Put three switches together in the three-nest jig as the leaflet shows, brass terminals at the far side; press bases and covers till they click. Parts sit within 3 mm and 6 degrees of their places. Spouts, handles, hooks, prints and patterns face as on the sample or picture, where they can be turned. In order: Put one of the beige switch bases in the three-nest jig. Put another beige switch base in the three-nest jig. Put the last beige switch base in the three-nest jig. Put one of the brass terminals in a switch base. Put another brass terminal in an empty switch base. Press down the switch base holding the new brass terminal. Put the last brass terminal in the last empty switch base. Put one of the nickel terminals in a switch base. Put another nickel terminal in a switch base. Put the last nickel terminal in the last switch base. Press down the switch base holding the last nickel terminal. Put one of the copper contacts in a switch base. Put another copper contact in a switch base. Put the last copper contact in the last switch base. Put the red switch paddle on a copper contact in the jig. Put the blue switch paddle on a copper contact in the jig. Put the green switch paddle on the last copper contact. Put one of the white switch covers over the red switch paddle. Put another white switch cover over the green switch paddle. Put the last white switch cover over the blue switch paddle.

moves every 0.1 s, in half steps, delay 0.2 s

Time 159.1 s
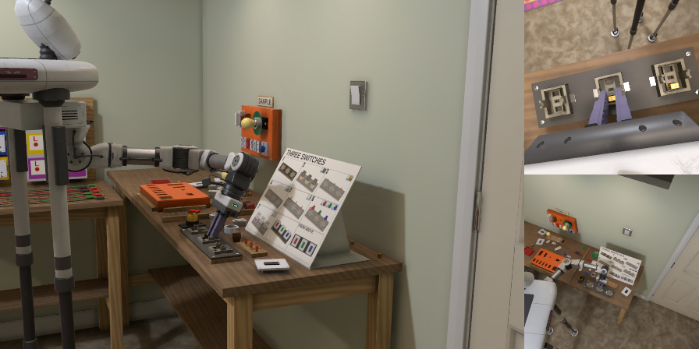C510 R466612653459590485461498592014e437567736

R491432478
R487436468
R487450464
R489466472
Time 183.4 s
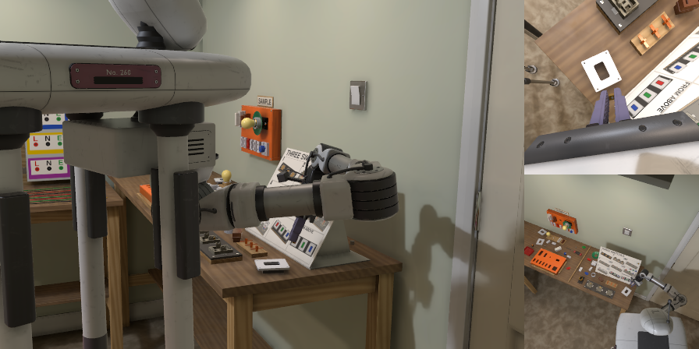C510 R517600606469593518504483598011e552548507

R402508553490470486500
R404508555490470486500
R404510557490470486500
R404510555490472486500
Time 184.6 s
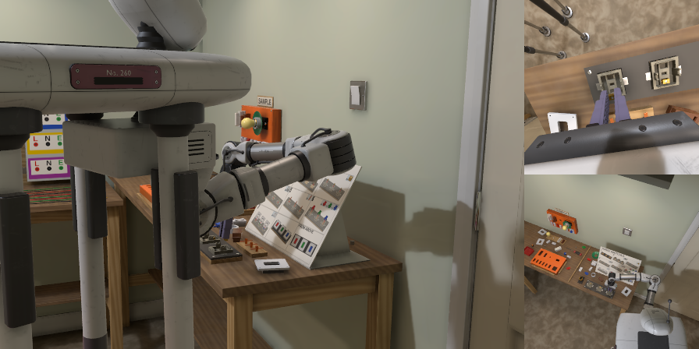C510 R477607630486599494460500592011e541539564

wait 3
R500516500500500498500
R500532500
R500534500
R500526500
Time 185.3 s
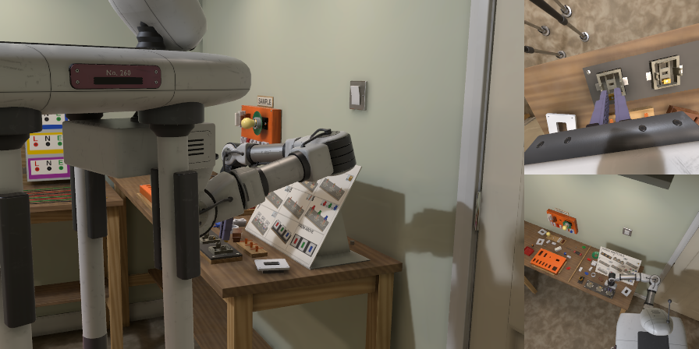C510 R477610630487599494460500592011e541540564

R500518500
R500514500
R500510500
hold
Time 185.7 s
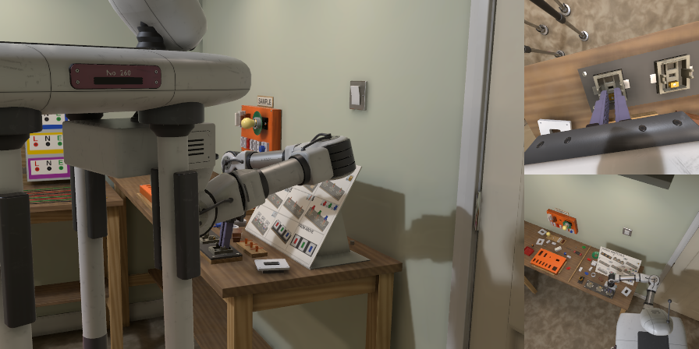C510 R477614630486599494460500592011e541542565

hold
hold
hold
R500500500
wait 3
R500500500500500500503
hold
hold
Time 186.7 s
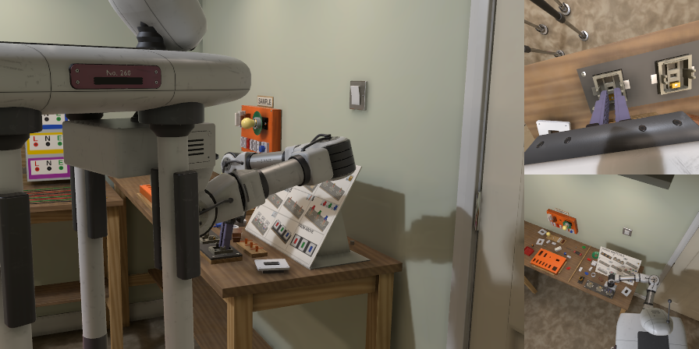C510 R477615630487599494460500592012e541543565

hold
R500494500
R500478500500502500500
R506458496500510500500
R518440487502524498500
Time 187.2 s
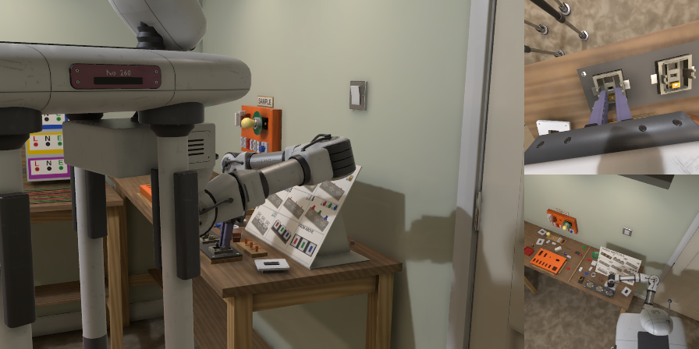C510 R477614630487599494460500592014e541542565

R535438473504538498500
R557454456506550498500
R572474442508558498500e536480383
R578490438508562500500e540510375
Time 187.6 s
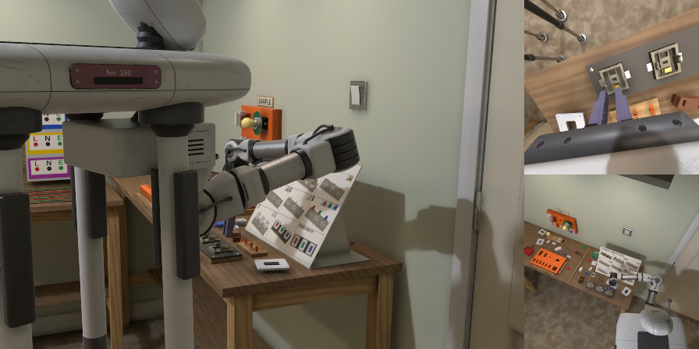C510 R482603626487599498479499598014e544534553

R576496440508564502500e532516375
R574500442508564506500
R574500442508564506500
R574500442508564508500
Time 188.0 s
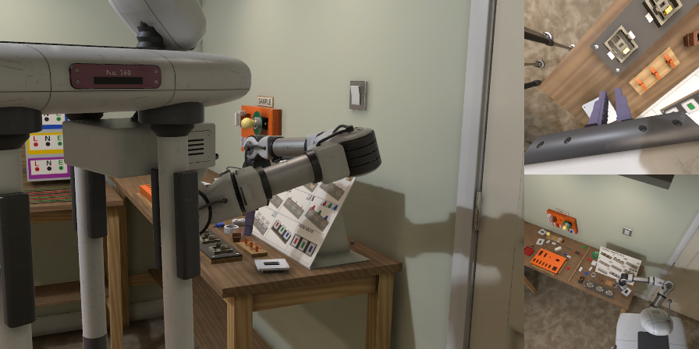C510 R497601613488599510523493597014e550535527

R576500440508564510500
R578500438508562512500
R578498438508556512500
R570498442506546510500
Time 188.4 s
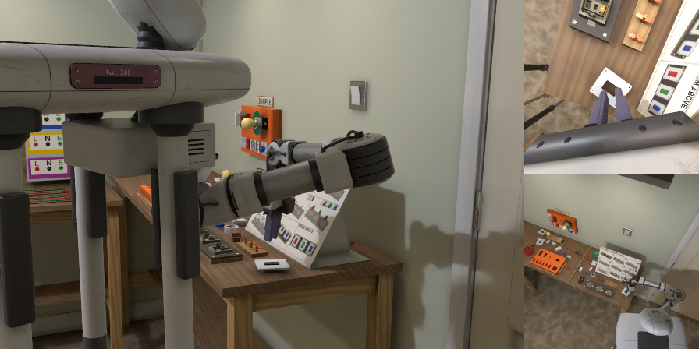C510 R512601601488597522564491576014e547536500

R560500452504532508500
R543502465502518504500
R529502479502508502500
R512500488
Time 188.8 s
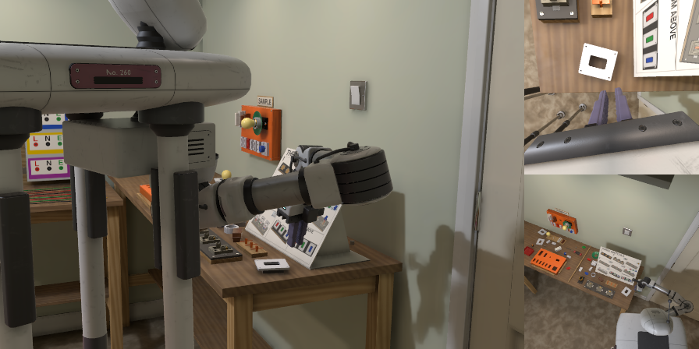C510 R526600590489595529584493554014e541540482

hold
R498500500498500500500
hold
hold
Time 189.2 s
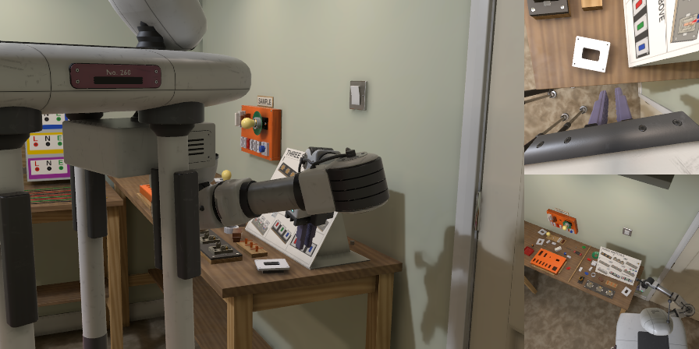C510 R528600587489595530585493552014e541540480

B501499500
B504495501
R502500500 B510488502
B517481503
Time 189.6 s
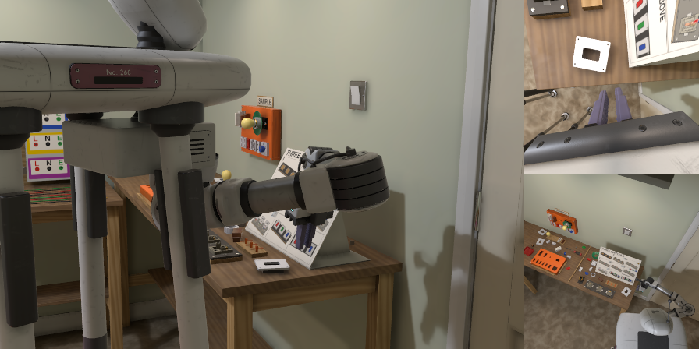C510 R528600588489595529585493552014e541540480

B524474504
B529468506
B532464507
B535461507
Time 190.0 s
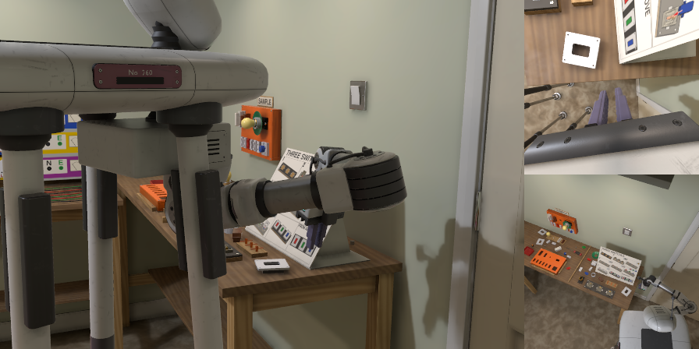C510 R538600587489595529585493553014e555540481

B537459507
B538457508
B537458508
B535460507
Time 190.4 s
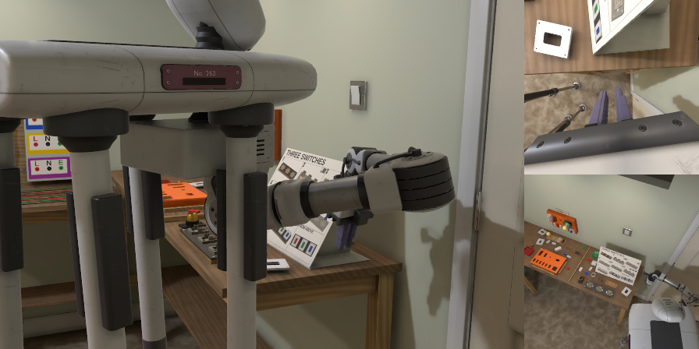C510 R558600588489595529583493555014e577540481

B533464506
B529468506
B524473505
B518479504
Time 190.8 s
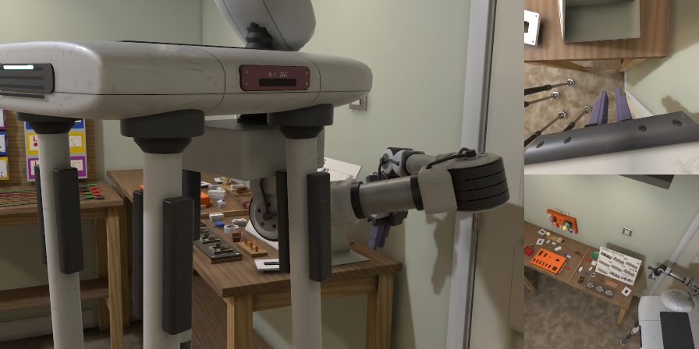C510 R577600588488595529582493556014e597540482

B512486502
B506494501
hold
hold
